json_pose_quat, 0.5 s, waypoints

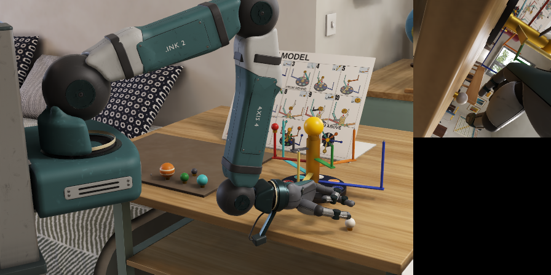R 568 -89 866, 70 -68 -22, 70 70 9, 23, tips 15 20 124, 15 74 126, 6 44 73. Base. Camera -169 -1032 1372, 40 87 -29, 91 -42 -3
{"arm": {"position": [0.568, -0.089, 0.866], "rotation": [0.589, 0.324, 0.711, -0.206], "gripper": 0.023, "thumb": [0.015, 0.020, 0.124], "index": [0.015, 0.074, 0.126], "middle": [0.006, 0.044, 0.073]}, "base": [0.000, 0.000, 0.000]}

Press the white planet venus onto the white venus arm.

{"arm": {"position": [0.568, -0.090, 0.870], "rotation": [0.560, 0.352, 0.726, -0.186], "thumb": [0.015, 0.021, 0.124], "index": [0.015, 0.073, 0.126], "middle": [0.006, 0.044, 0.074]}}
